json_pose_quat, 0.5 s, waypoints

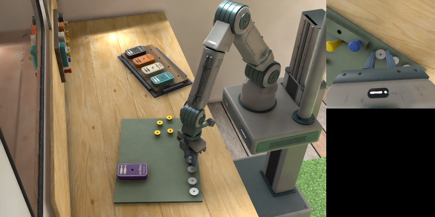R 434 217 26, 0 -1 -100, -41 91 -1, 29. Base. Camera 767 1180 1174, -17 -73 -66, -97 24 -1
{"arm": {"position": [0.434, 0.217, 0.026], "rotation": [0.001, 0.210, -0.978, 0.003], "gripper": 0.029}, "base": [0.000, 0.000, 0.000]}

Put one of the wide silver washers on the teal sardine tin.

{"arm": {"position": [0.433, 0.210, 0.069], "rotation": [0.001, 0.206, -0.979, 0.002], "gripper": 0.028}}
